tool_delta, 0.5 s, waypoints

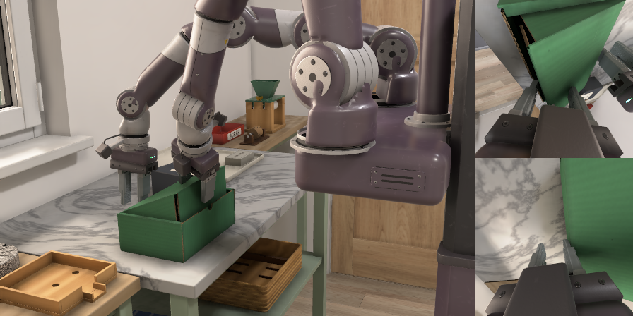R -244 423 1229, -6 100 1, 91 6 -41, 36. L -98 378 1178, -5 85 53, -70 -41 58, 62. Base. Camera 503, -1 26 97, 100 2 0

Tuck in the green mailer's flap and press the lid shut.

R500500500 L501496504501500500516 B500500500
